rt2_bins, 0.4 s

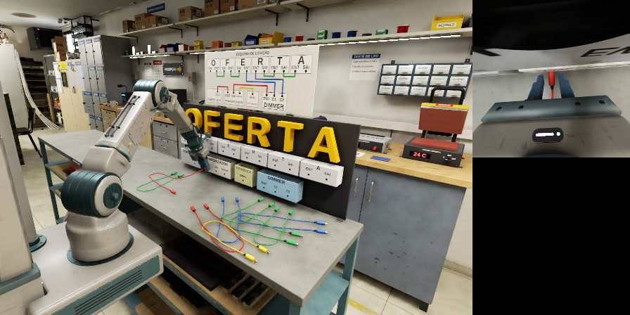R 698 262 915, 42 -1 -91, -2 -100 0, 30. Base. Camera -177 -680 1363, 73 61 -29, 65 -76 2

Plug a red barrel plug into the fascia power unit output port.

0 109 128 168 128 127 98 186 128 128 128
